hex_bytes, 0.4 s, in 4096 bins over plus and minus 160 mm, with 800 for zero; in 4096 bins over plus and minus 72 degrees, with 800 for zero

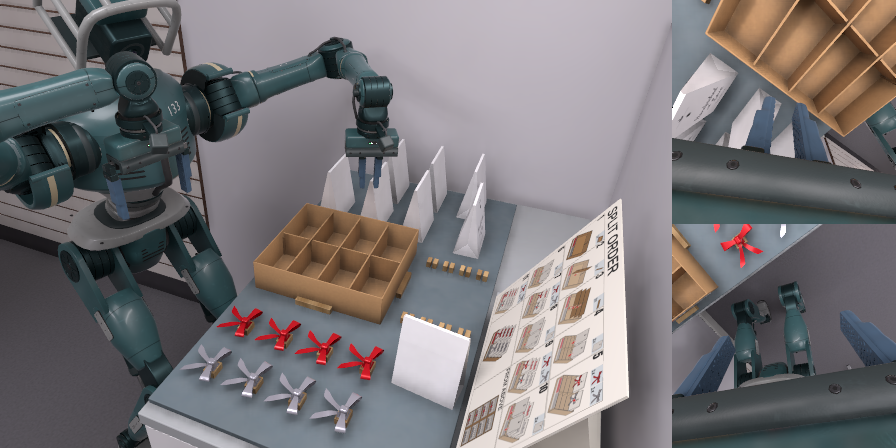R -300 472 785, 0 100 0, -67 0 -74, 110. L 81 589 1058, 0 100 0, -100 0 -5, 20. Base. Camera 778, 1 55 83, 100 -1 0

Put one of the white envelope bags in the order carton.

800800800800800800000800800800800800800D1C9085C497F
